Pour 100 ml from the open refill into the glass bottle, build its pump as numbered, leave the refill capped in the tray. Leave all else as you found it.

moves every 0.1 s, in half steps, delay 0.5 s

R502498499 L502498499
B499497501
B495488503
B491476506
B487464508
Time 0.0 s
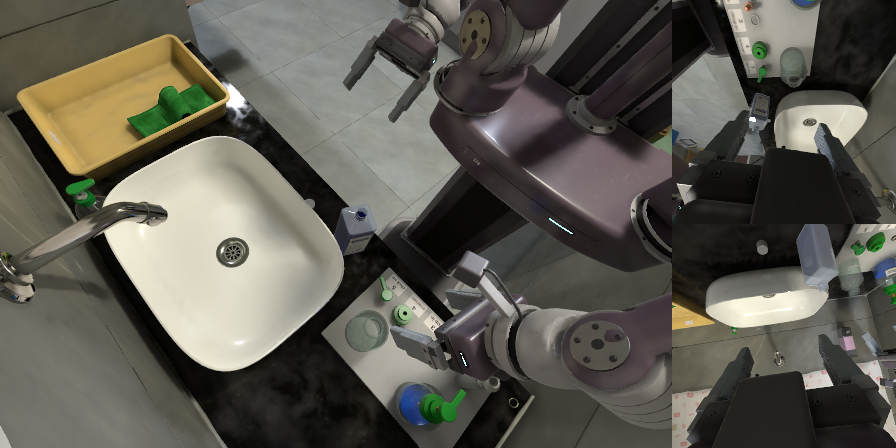C565 R529607358445556437575499434094e562506392 L545612266473592528415491448094e601509274

B483454510
B480447512
B479443513
B478441514
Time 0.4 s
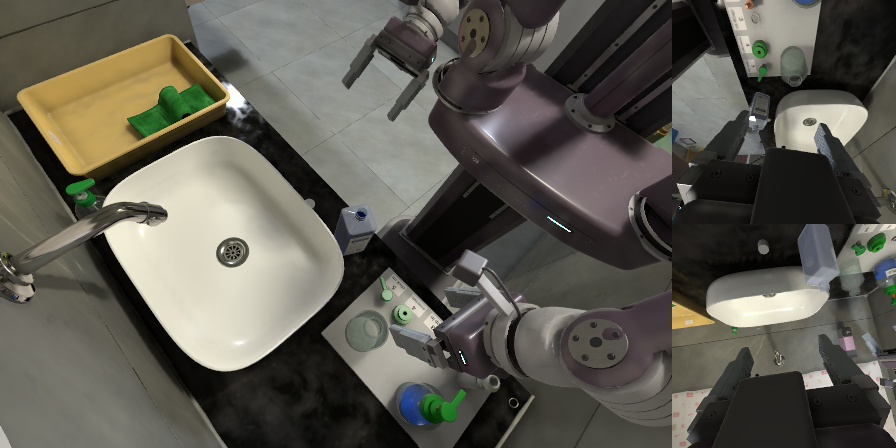C565 R527607360446556437575500434094e559506396 L544612269473592529415491447094e599509278

L502500499 B478441514
B479444513
B482450512
B485459510
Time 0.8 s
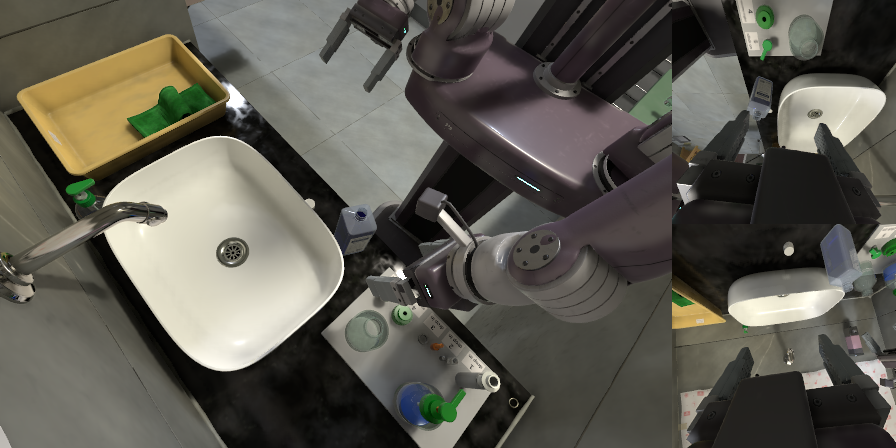C565 R515607380448556435578499437094e546506415 L535612289472592527417491445094e590509299

B488469507
B492480504
hold
hold
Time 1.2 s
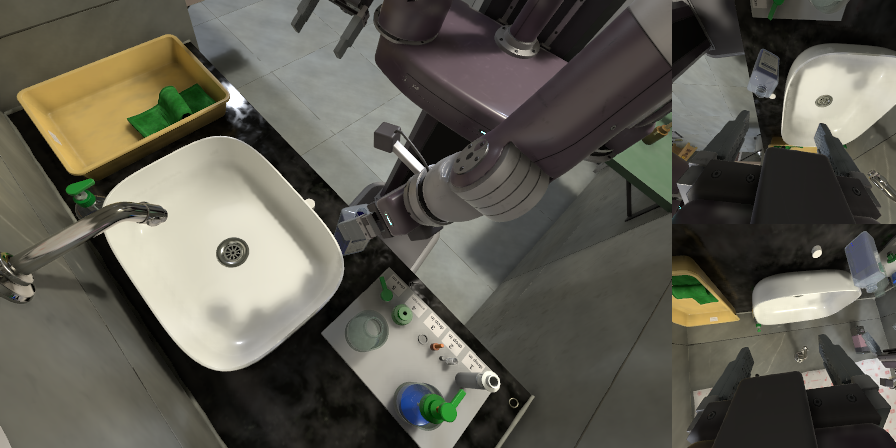C565 R501607399451556433580499440094e532506435 L525612309471592526419491441094e580509321

hold
hold
hold
hold
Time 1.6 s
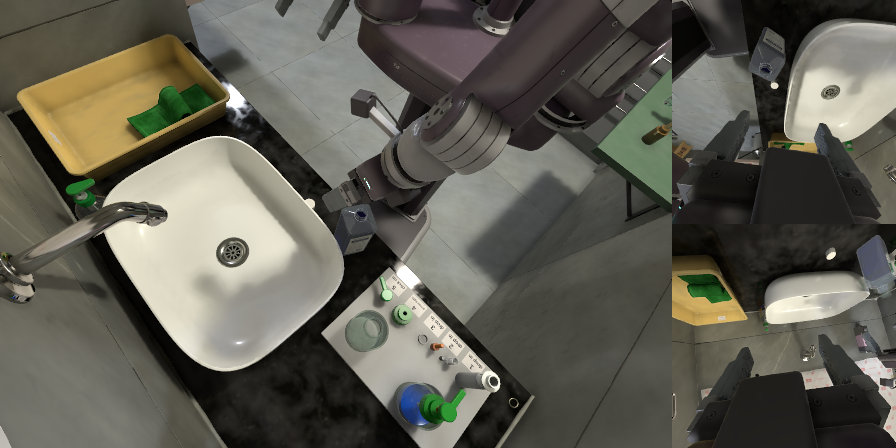C565 R496607406452556432581499441094e526506442 L521612316471592525420491440094e576509329

hold
hold
hold
R503502490510480503491 L534508473490500503460
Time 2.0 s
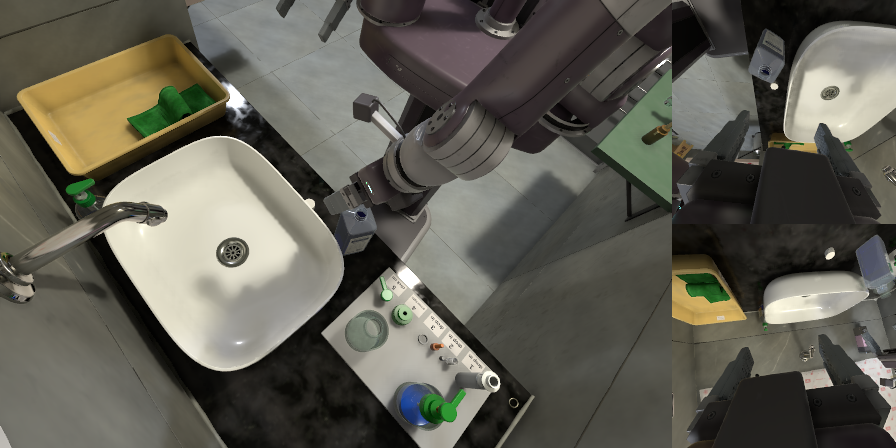C565 R496607405452556432581499441094e526506442 L521612315471592526420491440094e576509329

R503508483519458506500 L567516446476502505460
R506516471529436509500 L587520429465508506460
R507522463535418514500 L596522421457514502473
R506524456537406517500 L599524418452518495500
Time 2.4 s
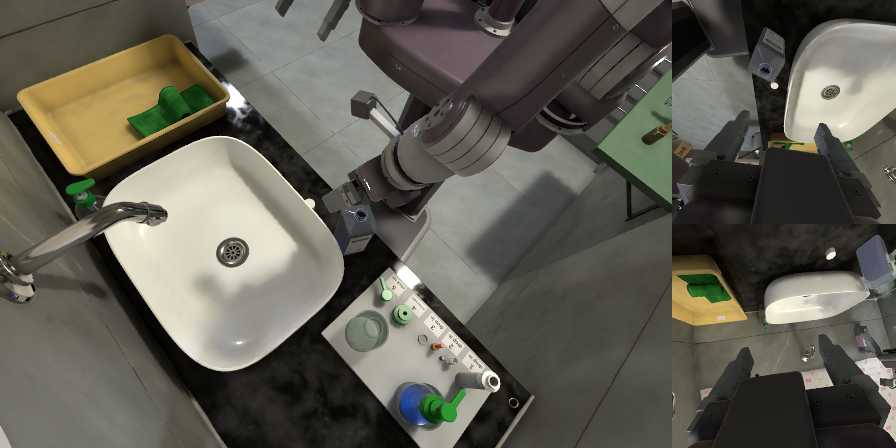C565 R496607405452556432581499441094e526506442 L521612316471592526420491440094e576509329

R504526455538402519500 L597524422450522489500
R503528453536404523500 L593526427450526482500
R505528452530408525500 L590526430451528476500
R502528449527408527500 L587526432453530472500
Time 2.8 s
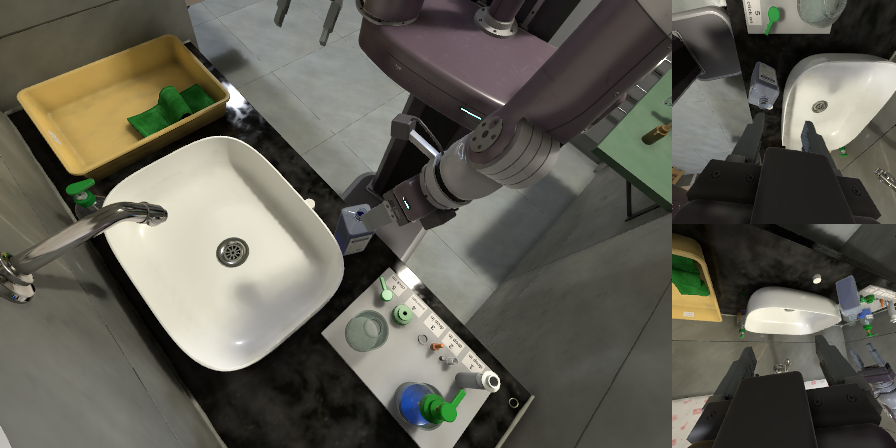C565 R497611400480568429598512484085e518504433 L537616302468594505418475449037e585506328

R503528446522410531500 L585528436457532467500
R503530443517412534500 L583528437459536458500
R504530440514414537500 L583530440460536452500
R504528438511412542500 L579530445468532459500
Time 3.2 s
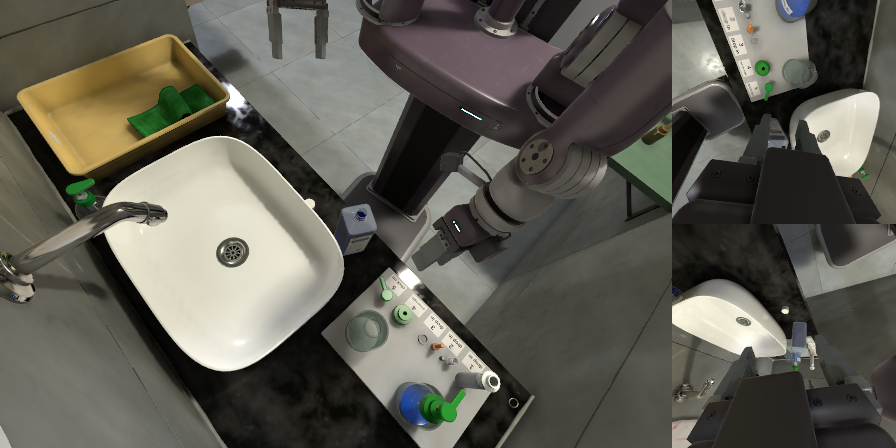C565 R498617390514584448580521556085e511503418 L556621285476594476408470475037e592507327

R509528437510406547500 L574528449479526471500
R511528437512402553500 L568526451486522488500
R512526435511402556500 L564528451489522498500
R515522432509400557500 L554532458492522503500
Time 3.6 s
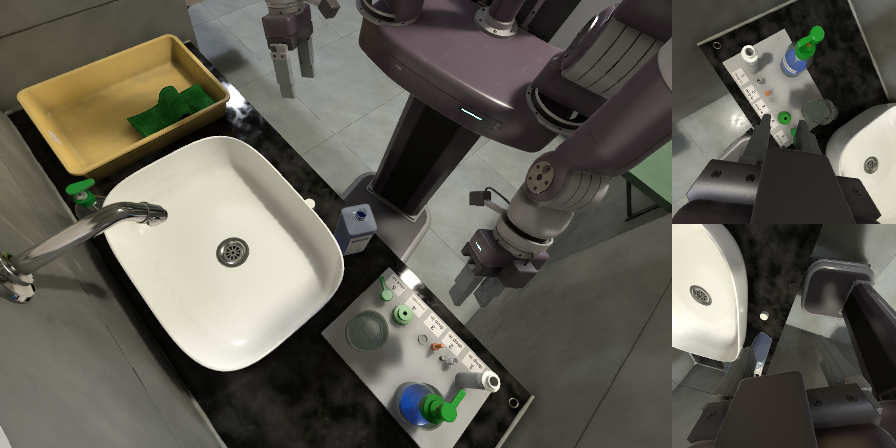C565 R498624378518595474521522595085e510505403 L573627271492588453400494507037e589511317

R520520432509400557500 L541532468493524507500
R522516432508404556500 L528530477493526510500
R527514436505408551500 L518528487494528512500
R538514433490416537500 L508524497497524512500
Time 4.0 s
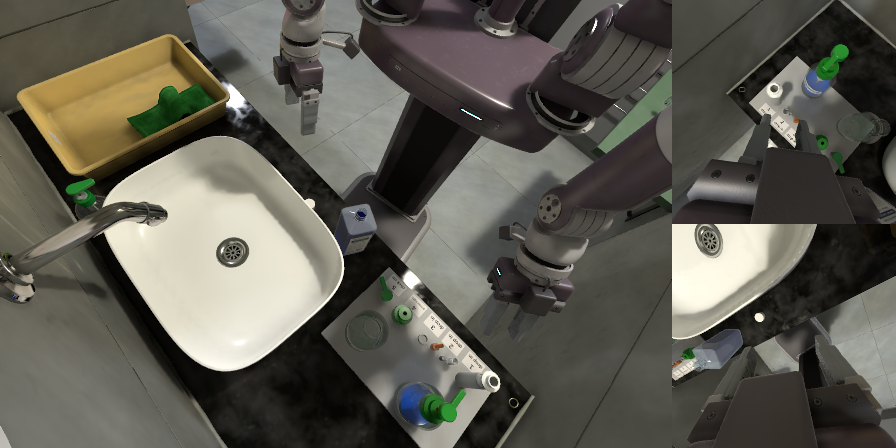C565 R499631365494599488446506584085e516507386 L588633260492582444403508524037e597519306

R549516425473424517500 L500518503497520510500
R559516425460436497500
R566512430456446480500 L496500505500504503500
R572508436451456464500
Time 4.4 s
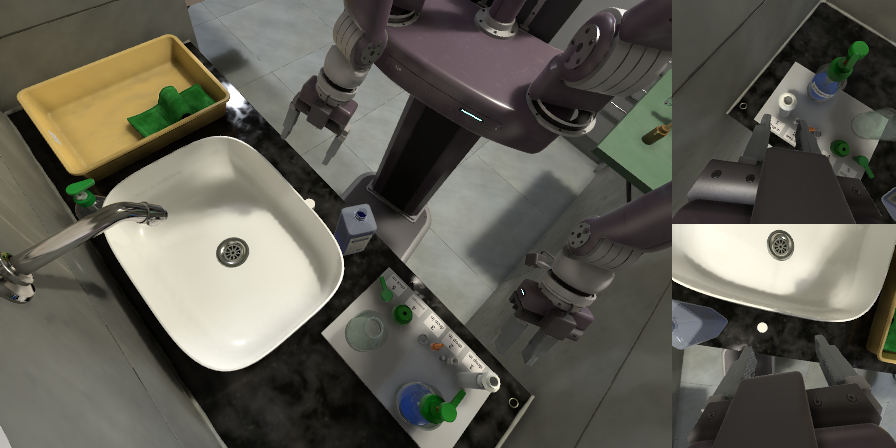C565 R504635349465592480408471528085e525513367 L595641254476579443409503542037e609527298

R577504442451464449500
R565500460461472449500
R547498476472480458500
R525498490484488475500
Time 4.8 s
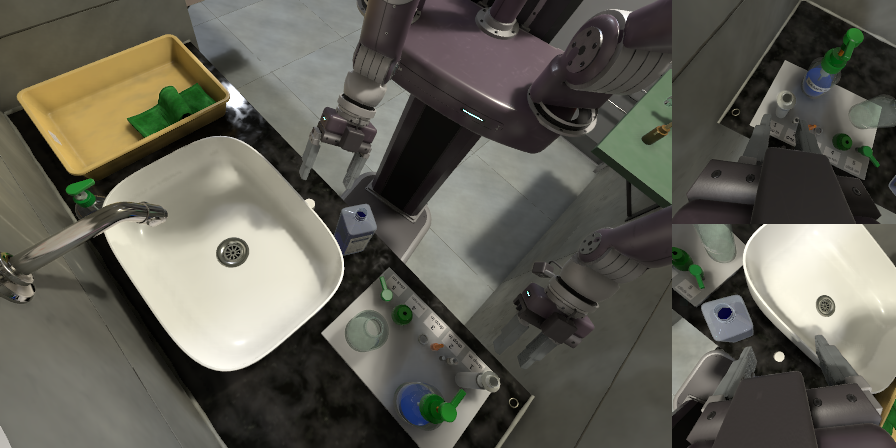C565 R516638332481580444405470489085e526523362 L595643254467577445414500551037e614531295

hold
hold
hold
hold
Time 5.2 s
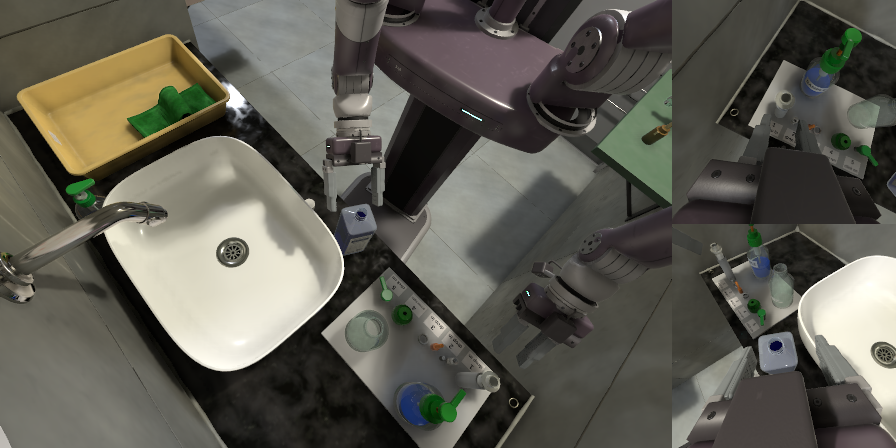C565 R530639322519561423404497474085e515536358 L595643254467577445414499551037e614531295

hold
R498498504
L500496503
hold
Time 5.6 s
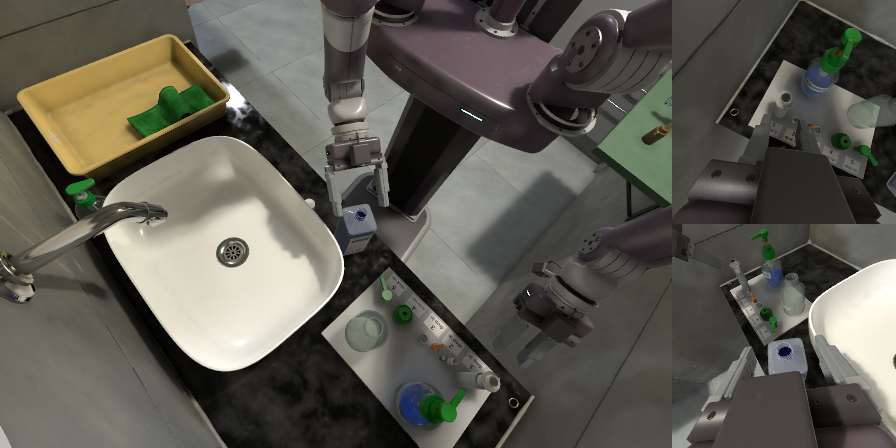C565 R530639321523558422404500472085e513537358 L595643254467577445414499551037e614531295

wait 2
R500510500
R502524499
R504546495
R504566492498502501500
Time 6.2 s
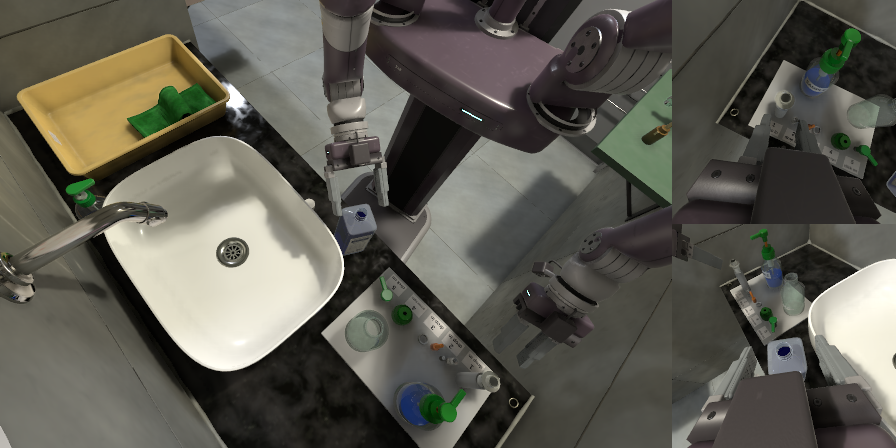C565 R530639322523558422404500472085e512537358 L595643254467577445414499551037e614530295

R506580491
R507582493
R505570494
R502552496
R502538499
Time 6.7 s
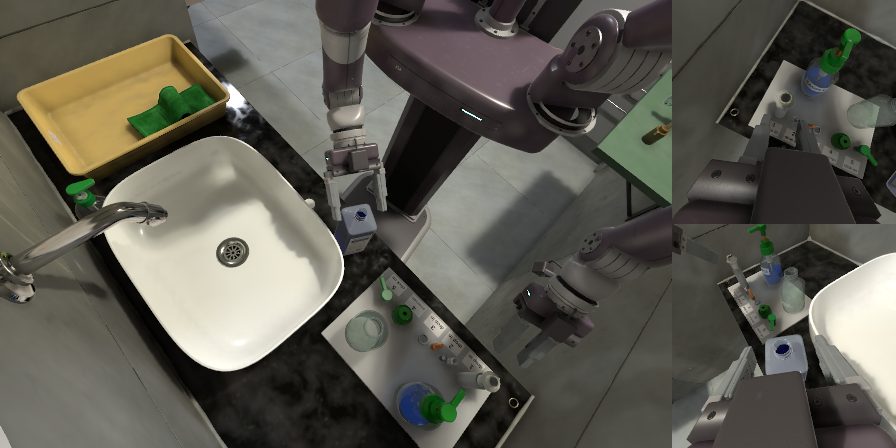C565 R531646320523558422404500472085e512548354 L595643254467577445414499551037e614530295

R502526499500502500494
R500512500
R500502503500500500494
hold
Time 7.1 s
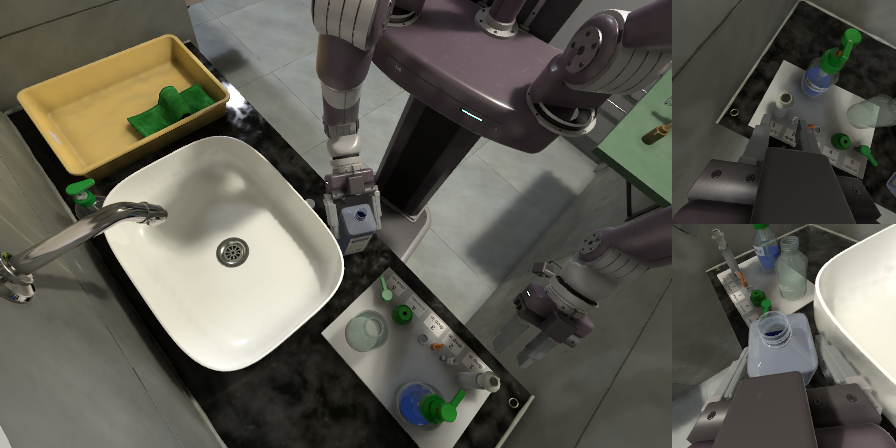C565 R532663318522557421404500473085e514564351 L595643254467577445414499551037e614530295

R500498503500500500494
hold
R501498502500500500494
hold
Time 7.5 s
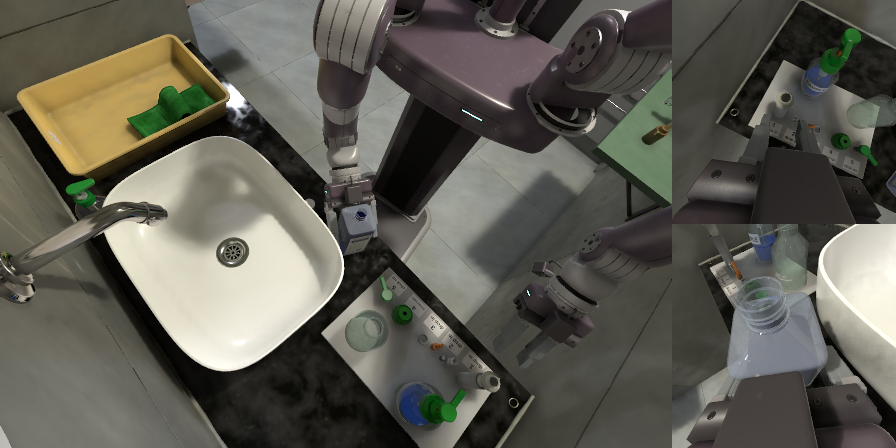C565 R532668317522557421404500474073e514568350 L595643254467577445414499551037e614530295

R501496502500500500494
R500486503
R501470502
R503444498498498501500
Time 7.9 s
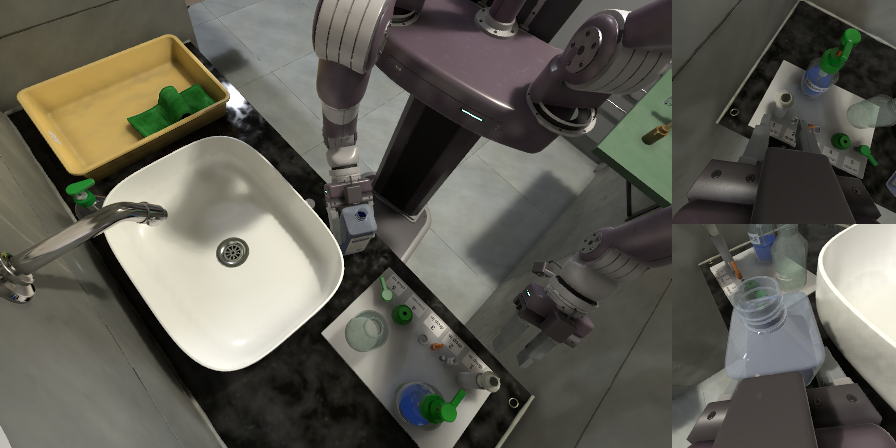C565 R532668317522557421404500473067e514567350 L595643254467577445414499551037e614530295

R507422493498496504500
R520414476495488514500
R535414457492482520500
R546416447492478526500
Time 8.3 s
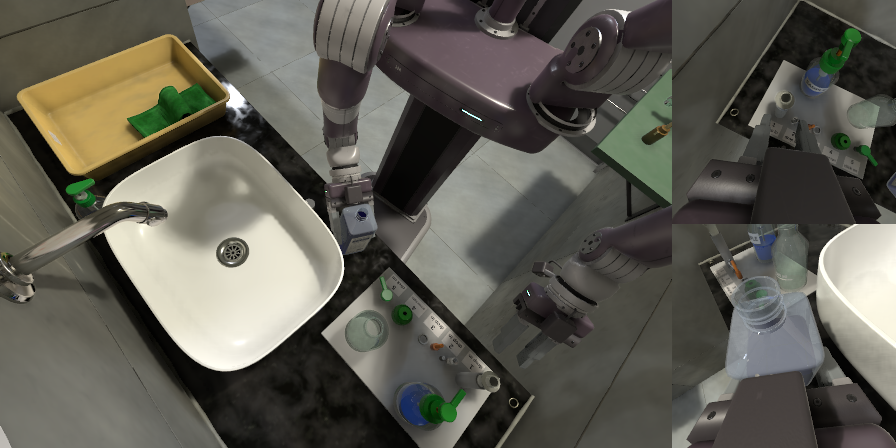C565 R532666317522558421404500474067e514564350 L595643254467577445414499551037e614530295

R545420443491476529500
R539428437490474530500
R529434427488472531500
R513450416489470533500
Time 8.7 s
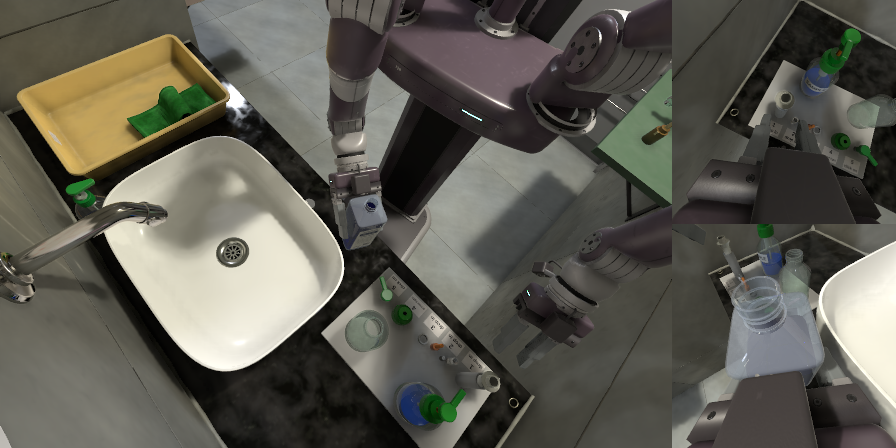C565 R535651314522558422406493468067e521546351 L595643254467577445414499551037e614530295

R497466408490472534500
R488476402489472535500 L498498501
R484480403487472534500
R481484402487470534500
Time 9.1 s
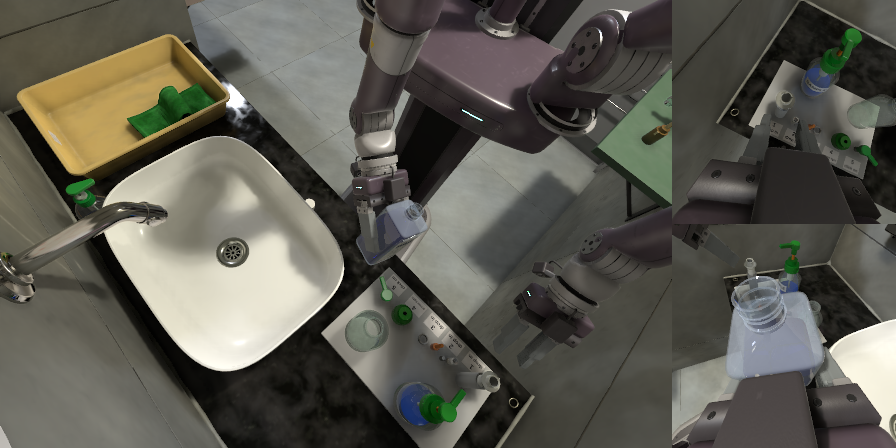C565 R544635300524558422417470452067e532532354 L595643254467577445414499551037e614530295

R478486405487472534500
R471494410486472535500
R465508417486470535500
R451530432486472532500
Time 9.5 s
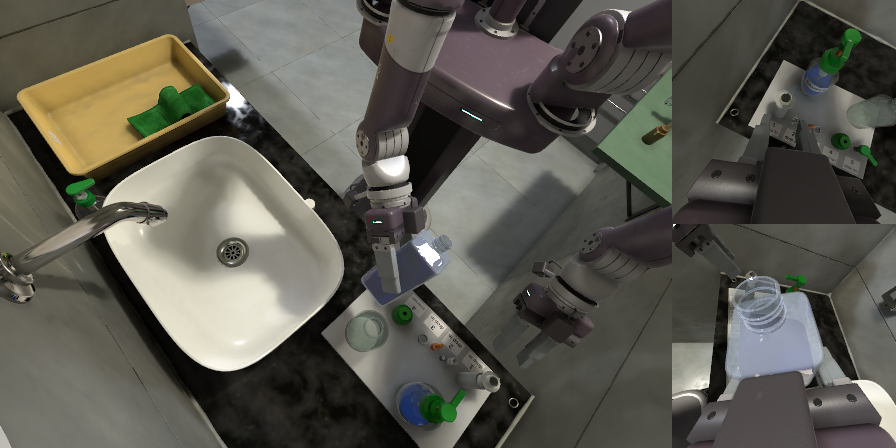C565 R543629279526559424440448439067e531532350 L595643254467577445414499551037e614530295

R438550446486474532500
R431560456488474531500
R433562465487476529500
R448558479484480526500
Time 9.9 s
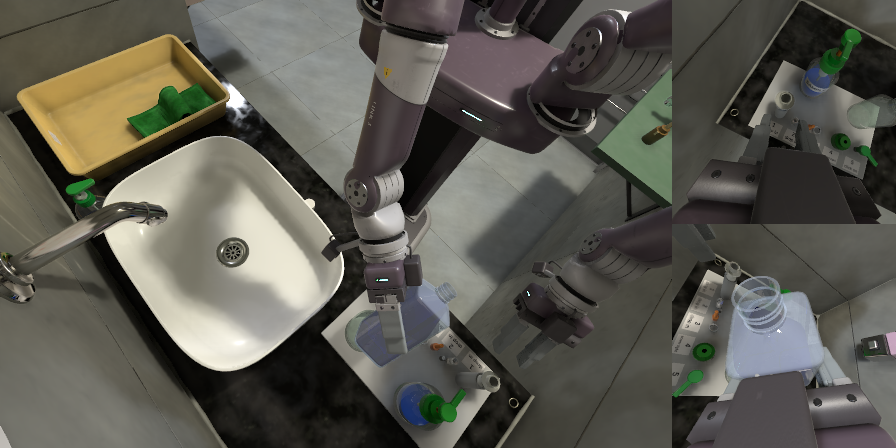C565 R538628258528560425471431434067e528541343 L595643254467577445414499551037e614530295

R466550490483486525500
R484532502484494519500
R498518511487498512500
R503508510492500506500
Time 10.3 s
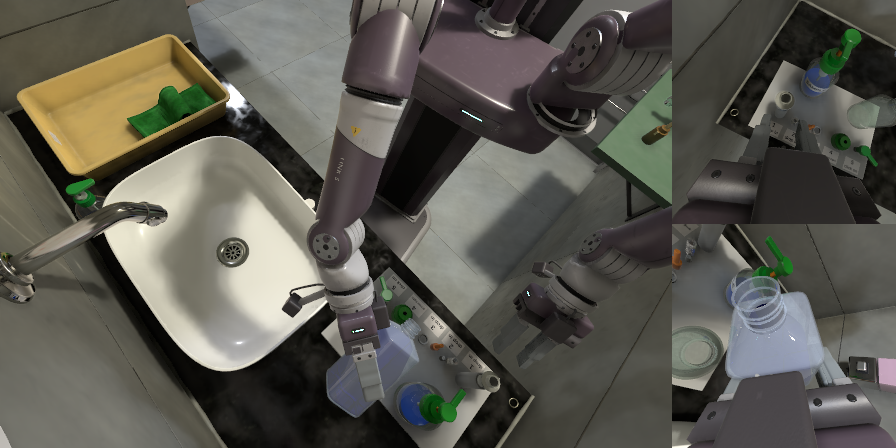C565 R526639245530560426503422437067e520561338 L595643254467577445414499551037e614530295

hold
R499498506
hold
hold
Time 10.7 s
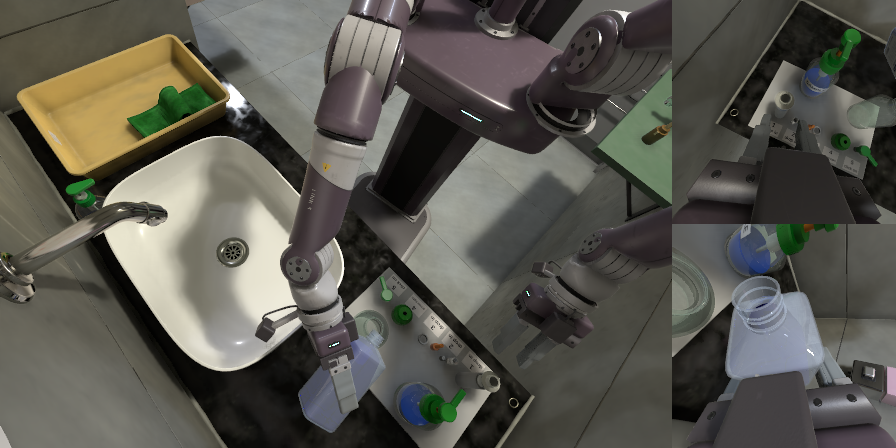C565 R520649242527556422521417448067e518571339 L595643254467577445414499551037e614530295

hold
hold
hold
hold
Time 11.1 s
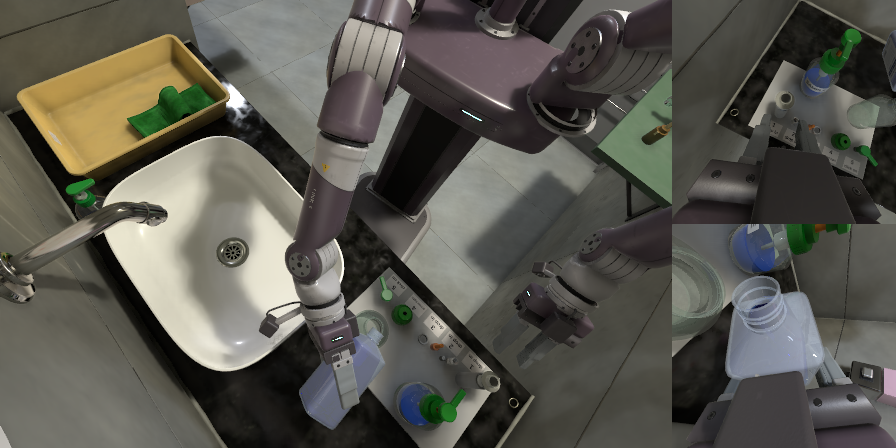C565 R520650243526555421523417449067e519571339 L595643254467577445414499551037e614530295

hold
hold
hold
hold
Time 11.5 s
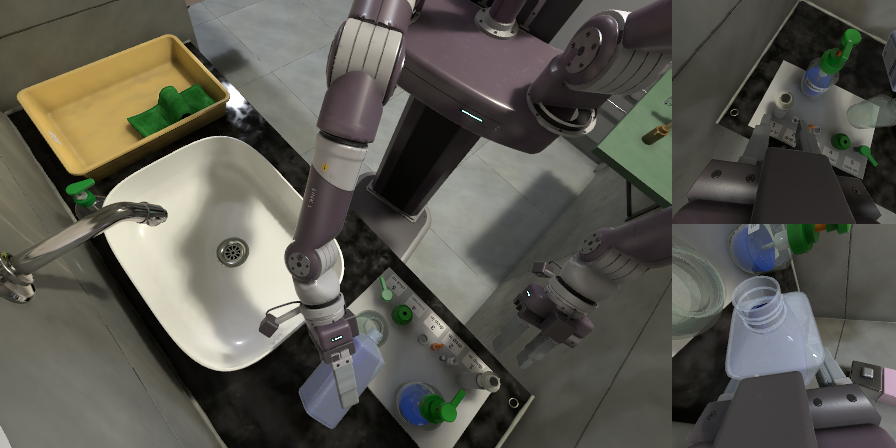C565 R520650243526555421523417449067e519571339 L595643254467577445414499551037e614530295

R496492508492500506500
R493488510487500512500
R496486508485500511500
R499488506487500509500
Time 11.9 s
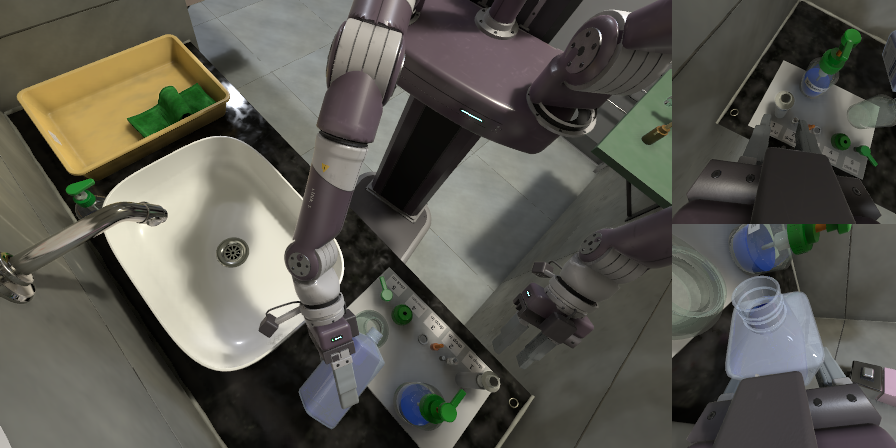C565 R520650243526555421523417449067e519571339 L595643254467577445414499551037e614530295

R500492503489500508500
R500490503490500507500
R501492504494500505500
R500492503494502505500
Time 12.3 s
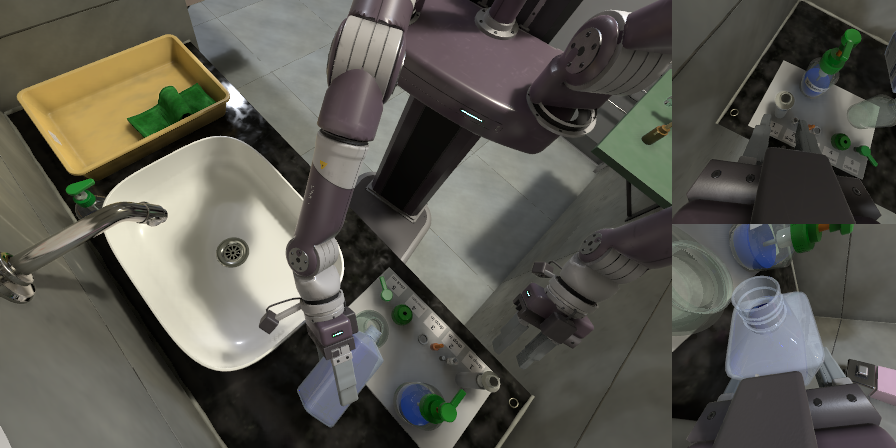C565 R519649244523552418527415454067e519571340 L595643254467577445414499551037e614530295

R500492503495500504500
R501492504495500504500
R501492504
R501492504497500502500
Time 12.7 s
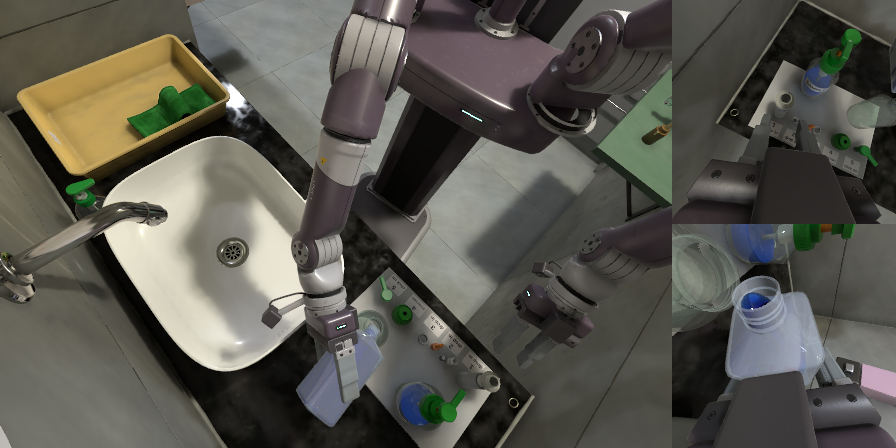C565 R519648244520547414532414461067e520571341 L595643254467577445414499551037e614530295

hold
R500494503498500501500
R500494503498500501500
hold
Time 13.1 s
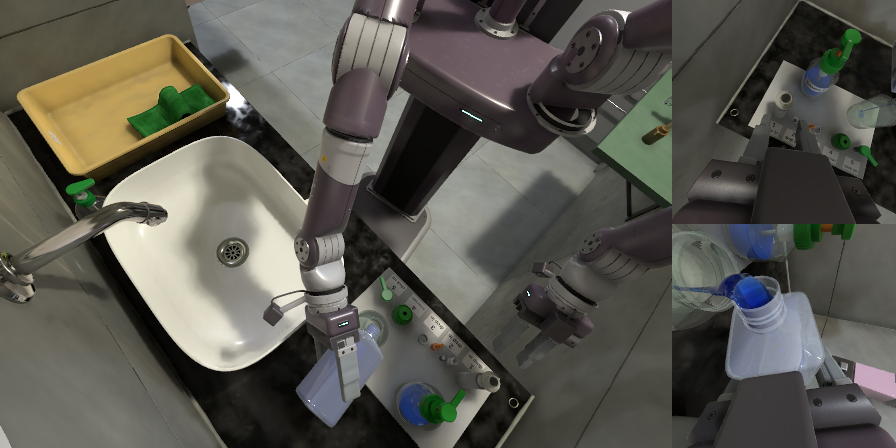C565 R519647244518544412535414464067e520571342 L595643254467577445414499551037e614530295

R500494503498500501500
hold
R500494503497500500500
hold
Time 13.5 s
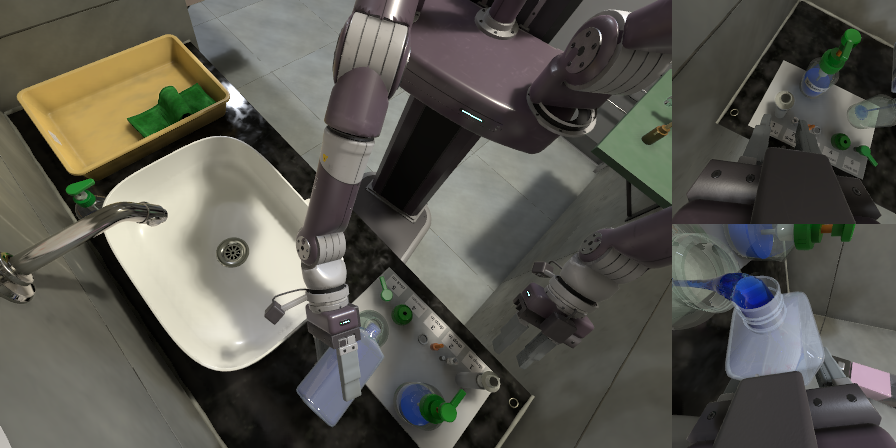C565 R519646244518543412536414465067e521571342 L595643254467577445414499551037e614530295

R501496504498500501500
R501494504
R500494503498500501500
hold
